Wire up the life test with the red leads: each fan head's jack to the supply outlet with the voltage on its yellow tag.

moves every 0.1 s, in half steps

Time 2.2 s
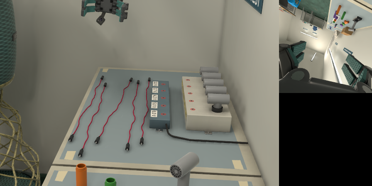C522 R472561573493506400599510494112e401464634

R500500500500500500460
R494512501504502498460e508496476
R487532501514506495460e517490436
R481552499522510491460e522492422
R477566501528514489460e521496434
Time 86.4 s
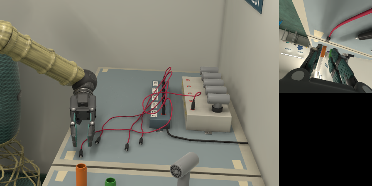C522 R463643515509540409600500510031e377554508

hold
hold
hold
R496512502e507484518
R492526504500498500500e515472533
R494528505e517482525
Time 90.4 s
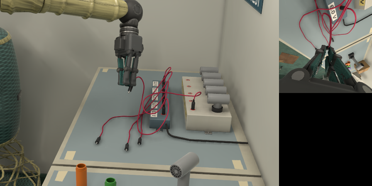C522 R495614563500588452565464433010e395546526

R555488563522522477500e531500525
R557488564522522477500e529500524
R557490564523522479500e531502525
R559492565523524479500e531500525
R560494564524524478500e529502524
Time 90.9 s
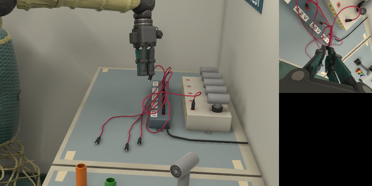C522 R511612580509595469542468415010e404546533

R560492564524524478500e528502523
R562496561524522478500e528504523
R564498562522522477500e529504524
R565500560522524477500e531506525
R569500558522524477500e531506525
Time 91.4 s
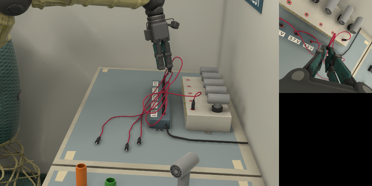C522 R527610596524596486516481403010e412546541

R573508553524522478500
R572512548523522479500
R562518533519520481500
R549518521515516483500
R530514507508508489500e511510498
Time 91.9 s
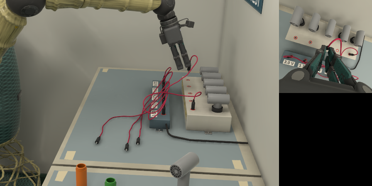C522 R544613607538592497496498400010e420548547

R516508499
R504502498501500498500
R500500500
hold
hold
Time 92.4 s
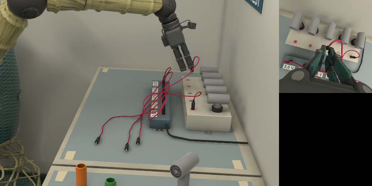C522 R546614607540592498495500400010e421549547

hold
hold
hold
hold
hold
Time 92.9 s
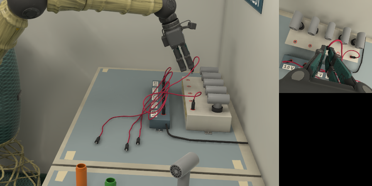C522 R546614607540592498495500400010e421549547

hold
hold
hold
hold
hold
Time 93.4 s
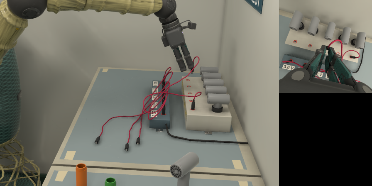C522 R546614607540592498495500400010e421549546

R500530500
R500560500
R500574500e513518489
R498566499
R498550499
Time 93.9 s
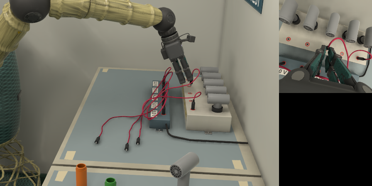C522 R546626607540592498495500400010e423552545

R499534502
R499524502
R500520500
R500522500
R499524502
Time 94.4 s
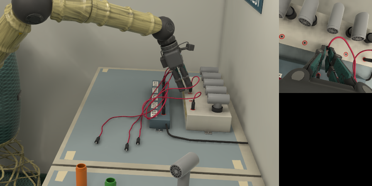C522 R546635607541591498495500400010e425553546

R500532500
R500536500500500503500e512516494
R501532498e513516492
R501526498e512514497
R501514498
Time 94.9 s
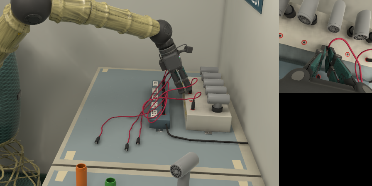C522 R546637607543590498495501400010e424553545

R501502498
R501500498
R500500500
R500500500
hold
R500500500500500500521
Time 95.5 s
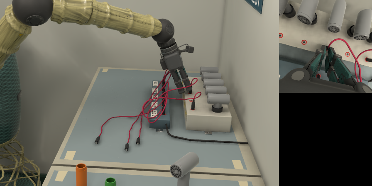C522 R546636607541591498495500400010e425554545

hold
hold
hold
R499496502499500502500
R491482498495494506500
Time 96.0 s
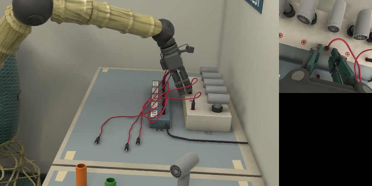C522 R546636607540592498495500400031e425554545

R479464495489488512500
R467450484484484518500
R459446475479480522500
R456450462478476523500e485492494
R454456451478476523500e485494489
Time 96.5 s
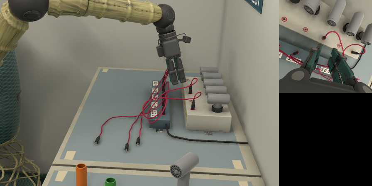C522 R537624602526596490512486402031e422551545

R455468442477478525500e485494489
R457476441477478525500
R459482438477478525500
R461488434477478525500
R464494434477476525500e491498488
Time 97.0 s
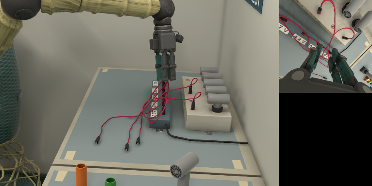C522 R527618587510596476534474410031e417549542

R464496434477476525500e492500487
R465498432477478525500e490500490
R465500432477478525500e489498492
R467504434477478525500e489498492
R468506432476478522500e490498490
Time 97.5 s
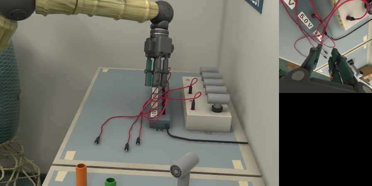C522 R517618568494589456561468427031e414549539

R470508433476476522500e488498489
R469510435477476525500e488498489
R470512436477478525500e490500490
R470514436477478525500e488500489
R470516436476476522500e487498488
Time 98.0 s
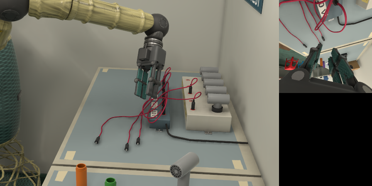C522 R509620552488578439579470446031e411549535

R470520436476476522500e485498487
R471524439477478525500e489500487
R473528443477478525500e491502488
R474534444478476523500e491504488
R473542448478476523500e495504489
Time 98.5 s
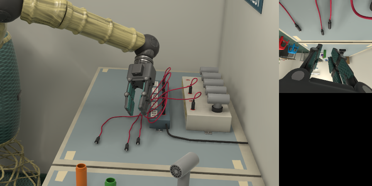C522 R502627536487561422594481470031e407549531

R478550456478478523500e505506496
R485558467478478523500e515508503
R493554480480480520500e523510509
R496542492484484515500e523508512
R498526499491492508500
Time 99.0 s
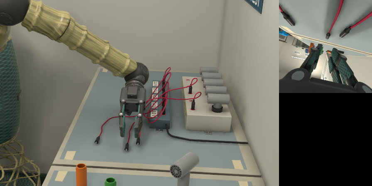C522 R497641526494541409600499493031e412551532

R499514502
hold
hold
hold
hold
R493514502500498500500
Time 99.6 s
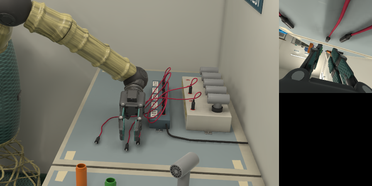C522 R497643526494541409600500494031e413552533

R489526505
R493530502
R497524500
R499518502e508510493
R499510502
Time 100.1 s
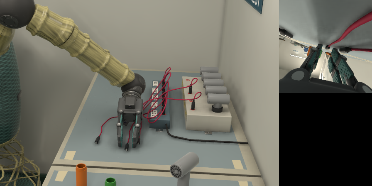C522 R496650527495540409600500495031e415554533

R500506500
hold
R500504500503500500500
hold
hold
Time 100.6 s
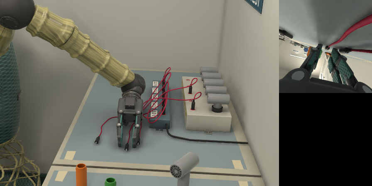C522 R496650527495541409600500495031e415554532

hold
R500504500500500500490
R500504500500500500490
R500504500502500501490
R498504499503500500490
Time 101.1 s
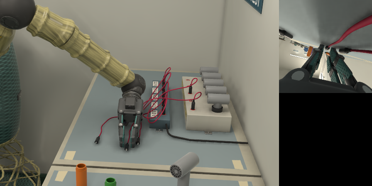C522 R496650527495540409600500495018e415554533

R498504499503500500490
R498504499500500500488
R500504500
hold
hold
hold
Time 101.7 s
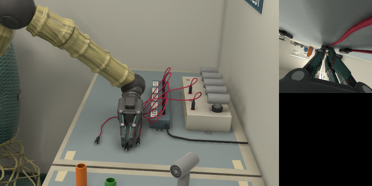C522 R496650527496540409600500495010e415554532

R499488504506506495500
R500470510514512488500
R500450517519518481500e468492479
R502440524521522478500e468492479
R507440528521522478500e473490485
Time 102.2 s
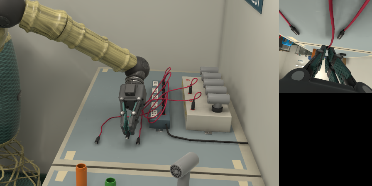C522 R496639531490554417597487480010e409552529

R512442531519522477500e480492490
R514446535521524475500
R517450537522524477500
R520454540522522477500
R521456543522522477500
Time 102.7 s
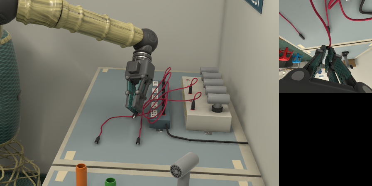C522 R501626541488572431586473456010e405550528

R522462544522524477500e500500500
R526466546522524477500e504502501
R530470547522522477500e505502504
R530470550521522475500e505500506
R530474550521522475500e506500505
